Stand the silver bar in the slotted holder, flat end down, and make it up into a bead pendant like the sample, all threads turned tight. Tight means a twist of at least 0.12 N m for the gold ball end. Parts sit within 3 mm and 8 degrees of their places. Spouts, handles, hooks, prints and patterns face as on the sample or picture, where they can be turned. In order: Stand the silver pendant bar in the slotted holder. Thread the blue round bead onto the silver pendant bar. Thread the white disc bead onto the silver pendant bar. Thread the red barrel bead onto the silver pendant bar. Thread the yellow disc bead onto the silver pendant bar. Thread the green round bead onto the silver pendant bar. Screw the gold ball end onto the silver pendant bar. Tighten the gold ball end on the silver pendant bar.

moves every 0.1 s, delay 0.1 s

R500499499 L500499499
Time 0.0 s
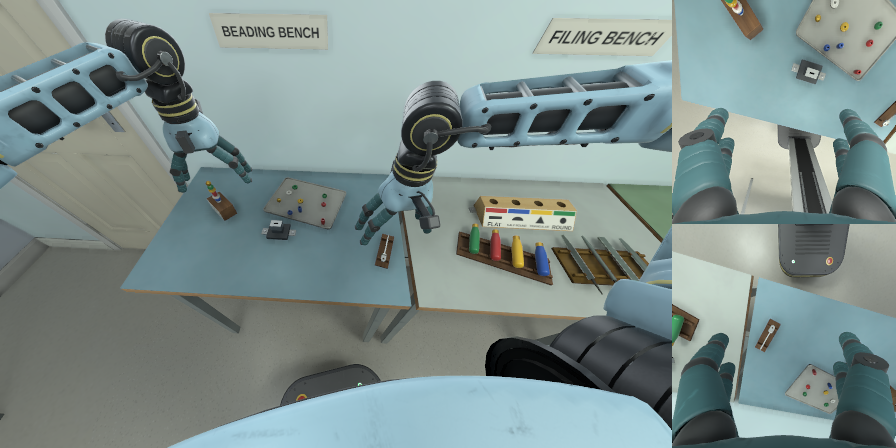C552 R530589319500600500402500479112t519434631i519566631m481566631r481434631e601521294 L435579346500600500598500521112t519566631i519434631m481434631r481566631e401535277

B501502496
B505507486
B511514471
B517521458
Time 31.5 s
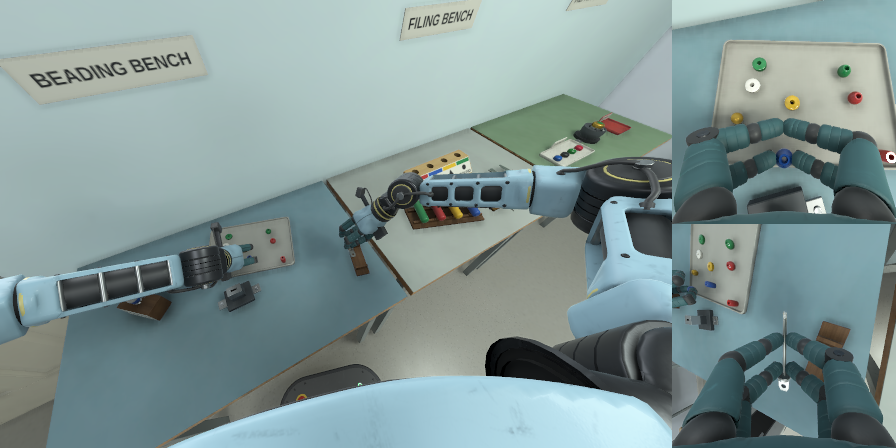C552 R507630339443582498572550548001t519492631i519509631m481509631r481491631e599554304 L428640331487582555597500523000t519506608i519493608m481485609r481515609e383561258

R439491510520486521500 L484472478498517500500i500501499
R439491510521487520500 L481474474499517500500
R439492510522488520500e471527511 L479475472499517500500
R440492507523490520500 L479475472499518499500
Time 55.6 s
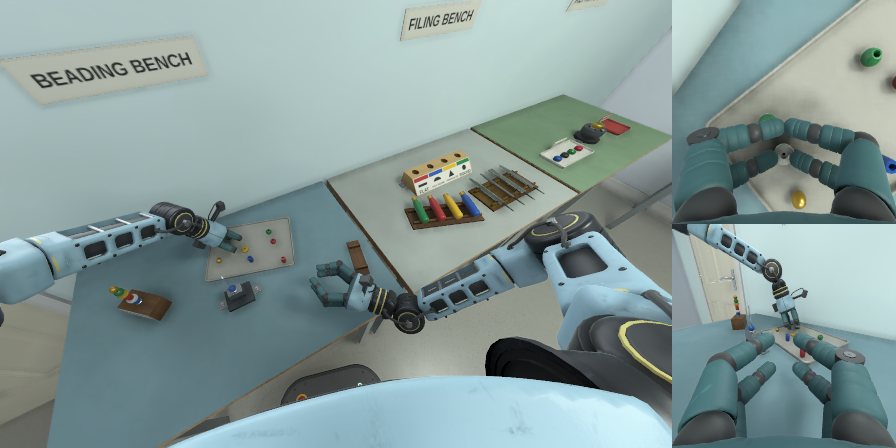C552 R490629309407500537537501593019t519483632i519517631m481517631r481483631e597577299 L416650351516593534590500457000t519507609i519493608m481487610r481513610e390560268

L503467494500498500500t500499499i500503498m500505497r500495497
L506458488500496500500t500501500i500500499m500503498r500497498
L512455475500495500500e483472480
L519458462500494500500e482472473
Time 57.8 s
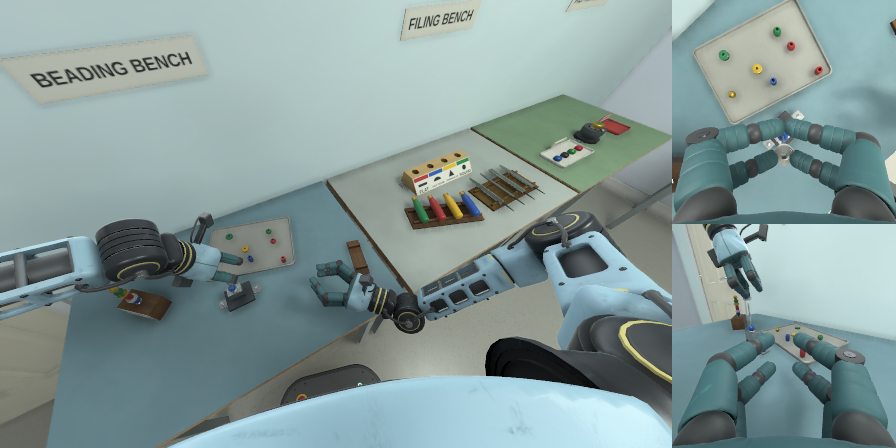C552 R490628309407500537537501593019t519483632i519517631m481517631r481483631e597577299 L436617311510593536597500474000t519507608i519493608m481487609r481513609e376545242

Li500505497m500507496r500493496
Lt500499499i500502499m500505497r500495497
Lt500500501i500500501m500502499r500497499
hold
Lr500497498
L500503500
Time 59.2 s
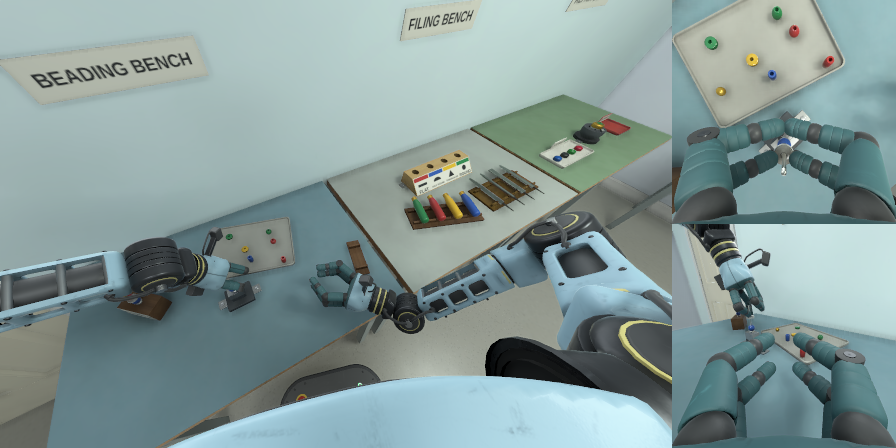C552 R490629309407500537537501593019t519483632i519517631m481517631r481483631e597577299 L436630312510593536597500474000t519507609i519493608m481487609r481513609e377548246

L501510498t500507501i500493501m500498500r500502500
Lt500510500i500490501m500496500r500504500
Lr500505500
Lm500497500
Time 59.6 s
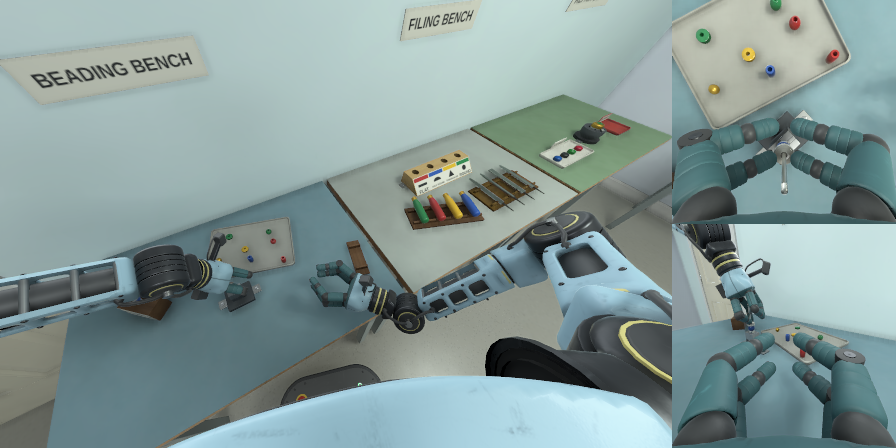C552 R490629309407500537537501593019t519483632i519517631m481517631r481483631e596577299 L436634312510593536597500474012t519515609i519486609m481485609r481515609e377550247

Lr500502500
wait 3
L500490499
L500479499
L500462499
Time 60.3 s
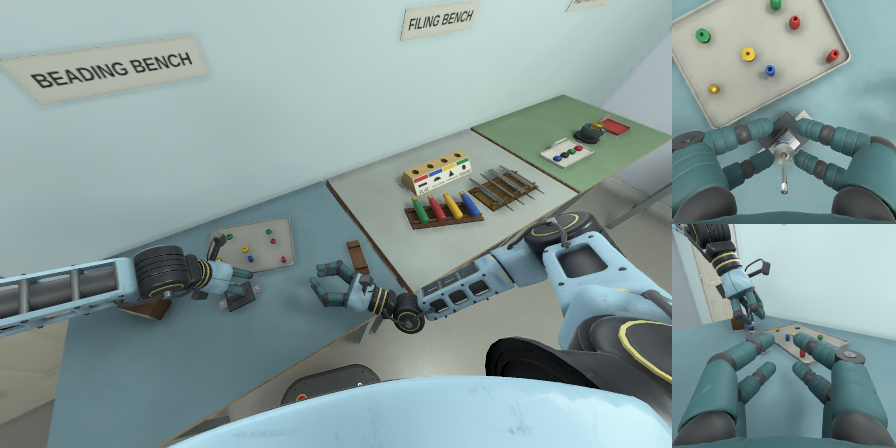C552 R490629309407500537537501593019t519483632i519517631m481517631r481483631e597577299 L436633311510593536597500474019t519517609i519483609m481483609r481518609e377550247

L503452501501499500500
L513465512501497500500e505483513
L525486525502494500500
L534510536502493501500
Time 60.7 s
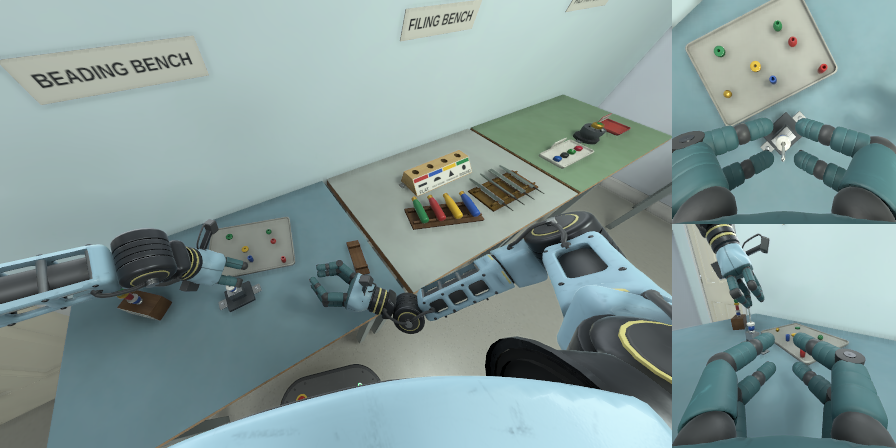C552 R490629309407500537537500593019t519483632i519517631m481517631r481483631e597577300 L437621313510592537597500475019t519517609i519483609m481482609r481518609e377546245

L541525542502493500500
L544532544503493500500
L546535544503493499500
L543537541503493499500
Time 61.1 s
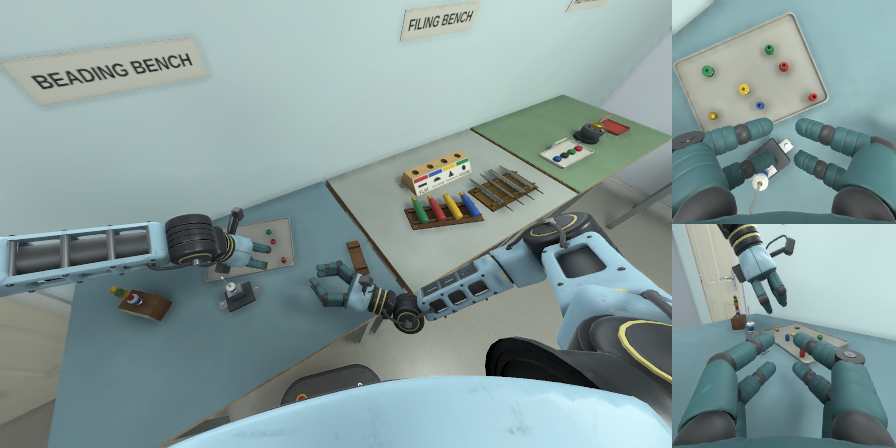C552 R490629309407500537537501593019t519483632i519517631m481517631r481483631e596577299 L447627325506592539598501483019t519517609i519483609m481482609r481518609e386547263

L539537537503494499500
L528534526503495499500e535523529
L517529514
L507519505
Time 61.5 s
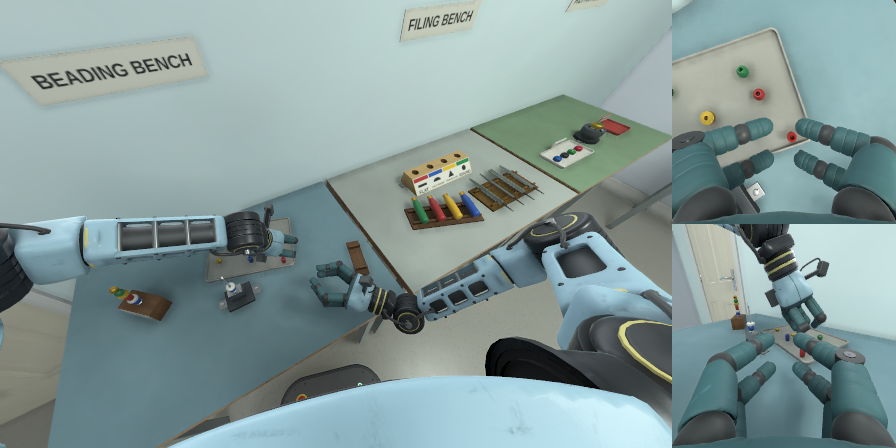C552 R490629309407500537537501593019t519483632i519517631m481517631r481483631e596577299 L460638337503591541599501490019t519517609i519483609m481482609r481518609e399555278

L502510501
hold
hold
hold
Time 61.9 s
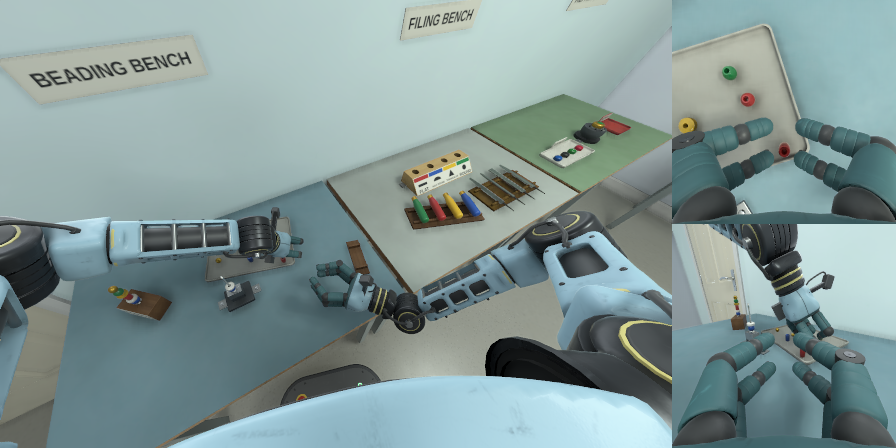C552 R490628309407500537537501593019t519483632i519517631m481517631r481483631e597577299 L461642339503591542600500491019t519517609i519483609m481482609r481518609e402557280

hold
hold
L500507499
L500515499500499500500
L500521499
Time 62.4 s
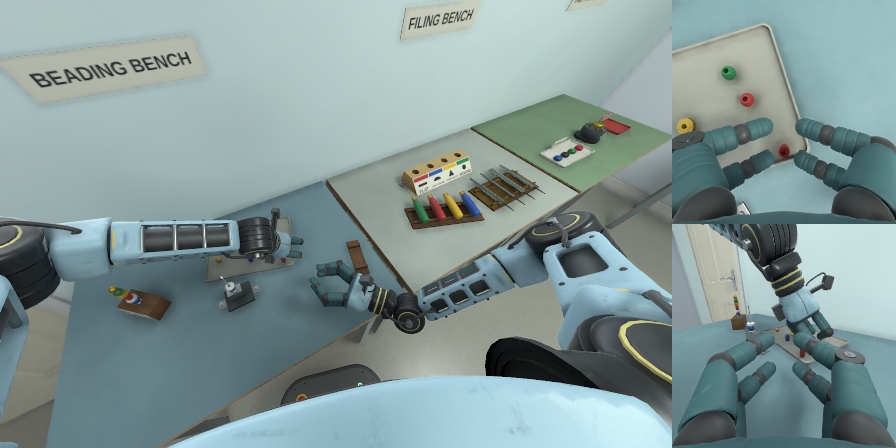C552 R490628309407500537537501593019t519483632i519517631m481517631r481483631e596577299 L461643339504591542600500491019t519517609i519483609m481482609r481518609e402557280

L500521499t500495500i500505500m500505500r500495500
L500516499
L500509499t500495500i500505500m500505500
Lt500495500i500505500m500505500r500495500
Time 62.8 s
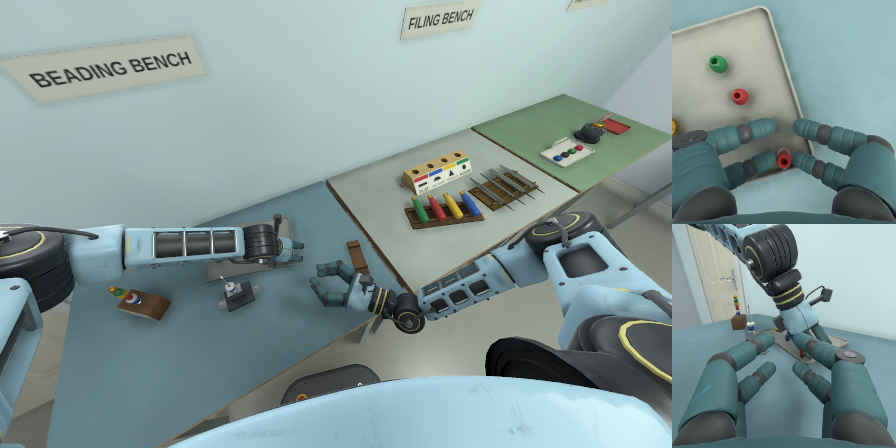C552 R490628309407500537537501593019t519483632i519517631m481517631r481483631e596577299 L461649339503591542600500492012t519514609i519486609m481485609r481515609e404561280

Lt500495500i500505500m500499500r500501500
Lt500495500i500505500m500499500
Lt500495500i500505500r500501500
Lt500499500i500501500m500501500
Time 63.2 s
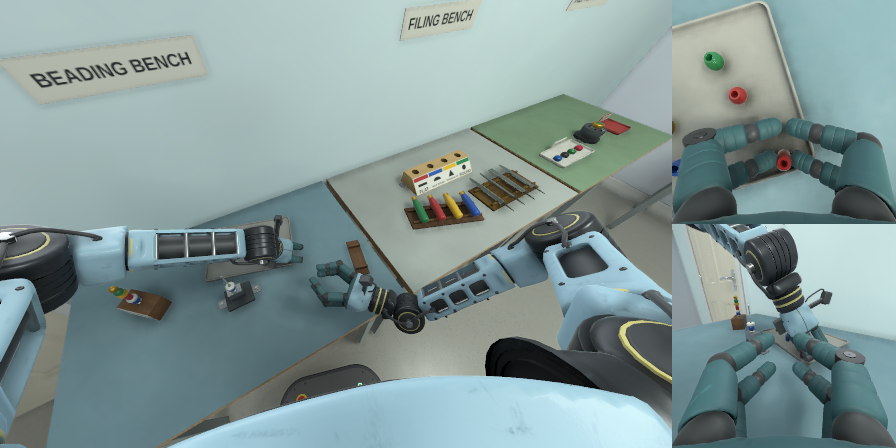C552 R490628309407500537537501593019t519483632i519517631m481517631r481483631e596577299 L462650339503591542600500492001t519508609i519491609m481486609r481514609e404561281

Lt500500499i500501498m500503499r500497499
Li500501498
L500499499t500499499i500503498m500504499r500496499
L500497499i500502499
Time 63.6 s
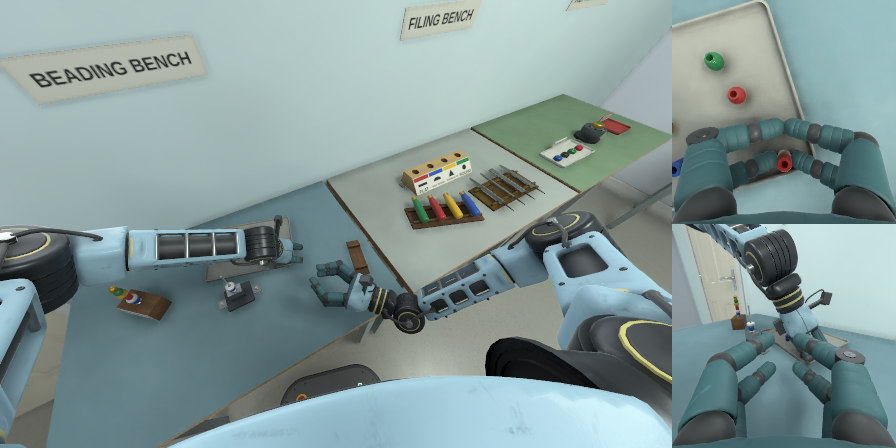C552 R490628309407500537537501593019t519483632i519517631m481517631r481483631e596577299 L462650339503591542600500492000t519507608i519493609m481487609r481514609e404561280

L500489499
L499478498
L494464494500501500500m500503498
L488454487500502500500
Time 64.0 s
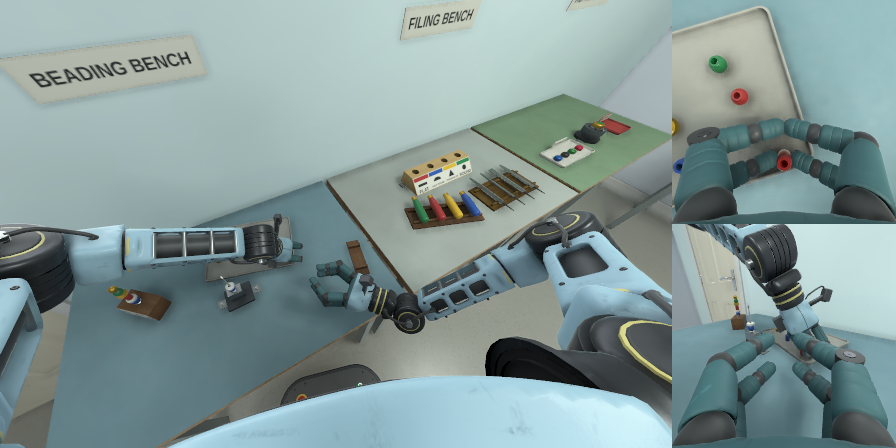C552 R490628309407500537537501593019t519483632i519517631m481517631r481483631e596577299 L462648339503591542600500492000t519507608i519493608m481487610r481513609e403560280

L478451476e467468476
L468452467500503500500e461469464
L462455460500503500500e457472454
L459456457500503500500e458476446
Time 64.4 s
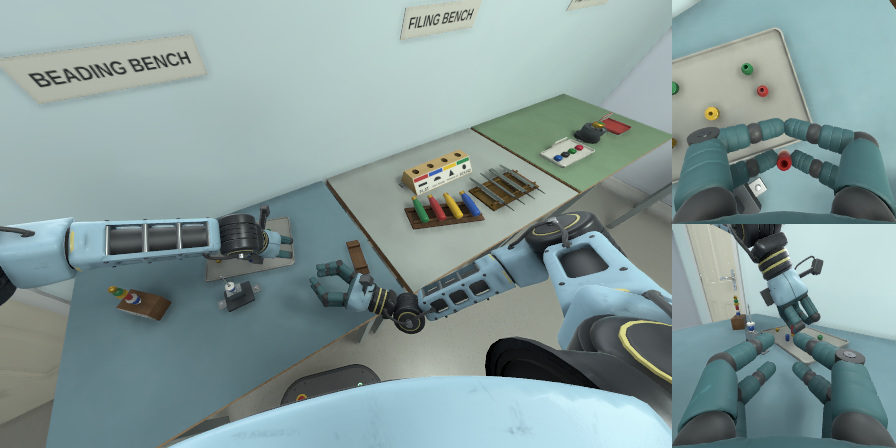C552 R490628309407500537537501593019t519483632i519517631m481517631r481483631e596577299 L456633333504590543599500490000t519507608i519493608m481487610r481513609e394551274

L458457456499503500500
L460459456
L465470461499502500500
L472483468499502500500
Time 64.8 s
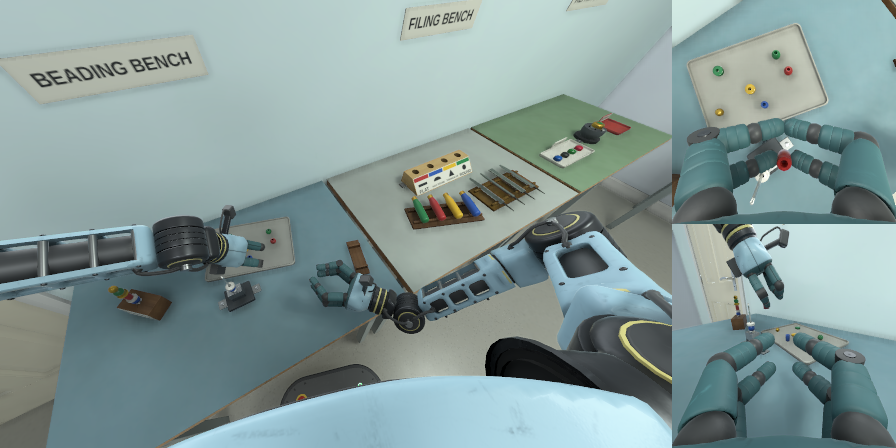C552 R490628309407500537537501593019t519483632i519517631m481517631r481483631e597577299 L443620320506590543599500486000t519507608i519493608m481487609r481513609e381544255

L482495479
L490501489
L496503495
L499502498
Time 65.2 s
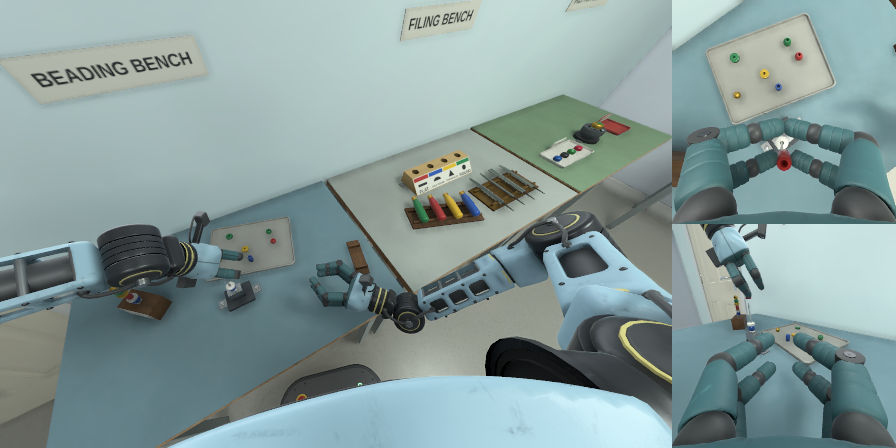C552 R490628309407500537537500593019t519483632i519517631m481517631r481483631e597577300 L436616313507590542599500485000t519507608i519493608m481487609r481513609e376545242

hold
hold
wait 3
L500503499
L500507499
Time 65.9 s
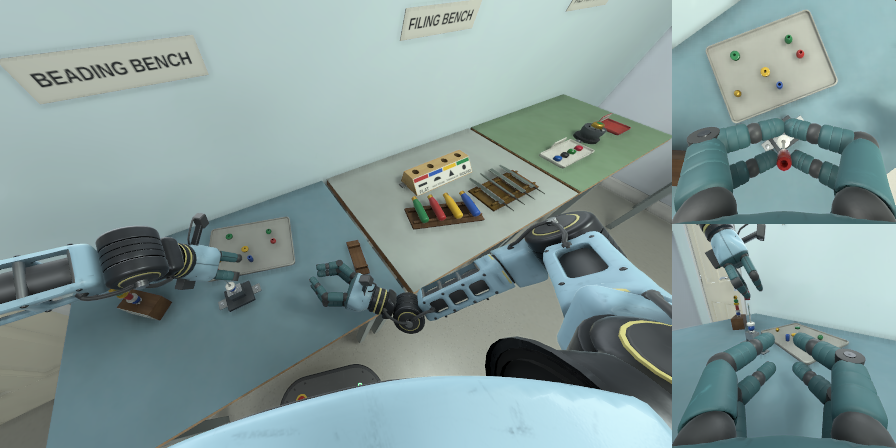C552 R490628309407500537537501593019t519483632i519517631m481517631r481483631e597577299 L435616312506591542599500485000t519507608i519493608m481487609r481513609e376545241

L500512499
L500517499
L500525499
L501532499
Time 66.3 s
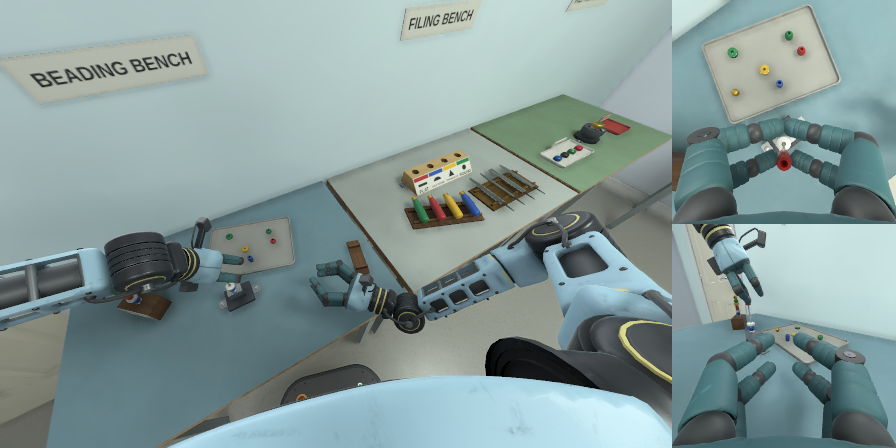C552 R490628309407500537537501593019t519483632i519517631m481517631r481483631e597577299 L435621312506591542599500485000t519507608i519493608m481487609r481513609e376546242

L501531499e503508511
L501526499e503506511
L500516498t500502501i500499500m500501499r500498499
L500509499t500506500i500494500m500499499r500501499
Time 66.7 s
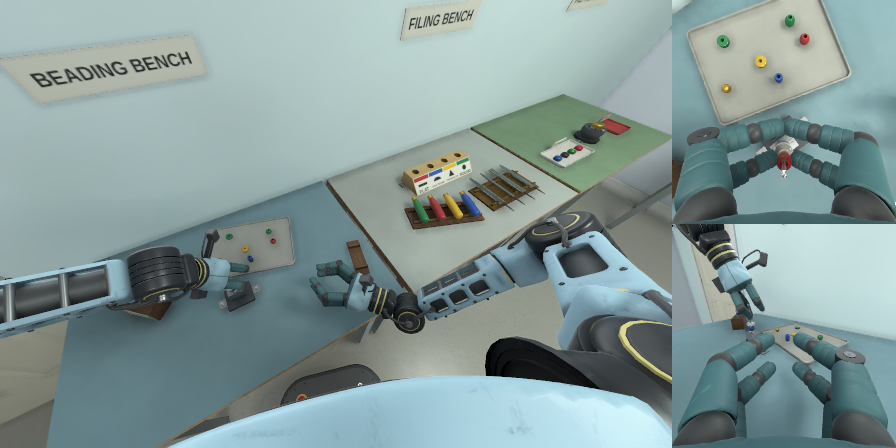C552 R490628309407500537537501593019t519483632i519517631m481517631r481483631e597577299 L435630312506591542599500485000t519507608i519493608m481487609r481513609e377549245

Lt500509501i500491501m500497500r500503500
Li500492501r500503500
Lt500505500m500497499
Li500497500m500499500
